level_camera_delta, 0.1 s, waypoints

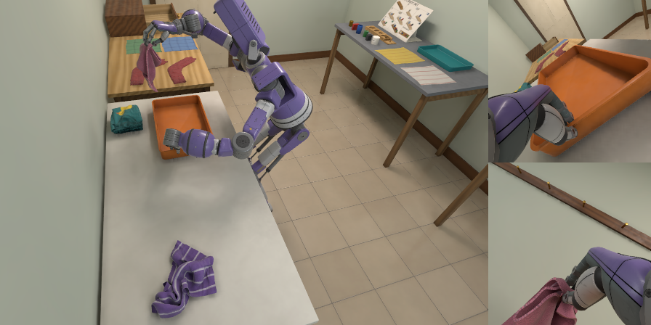R -386 563 1263, -64 67 -39, -57 -74 -35, 4, tips 13 37 124, 21 56 127, 2 57 127, -14 50 123. L -273 983 1037, -3 100 9, 26 10 -96, 0, tips 16 -41 124, 21 -55 126, 5 -56 125, -13 -57 121. Base. Camera 1034, 4 71 70, 100 -5 0

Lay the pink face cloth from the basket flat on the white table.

R500500500500500499496t507535483i498474488m502486493r501497499 L500500510500500500500t502485494i499509496m500503499r500499500 B500500500
